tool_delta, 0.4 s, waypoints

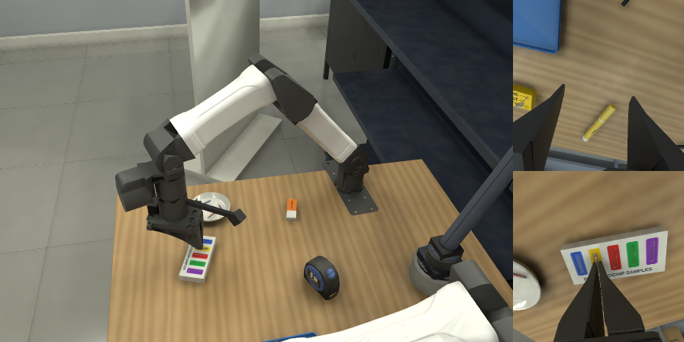R -118 764 661, -1 100 1, -16 0 -99, 3. L 44 681 216, 0 100 6, 21 6 -98, 75. Camera 792, 0 65 76, 100 0 0

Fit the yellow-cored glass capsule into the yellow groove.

R500500501500500500515 L500500500
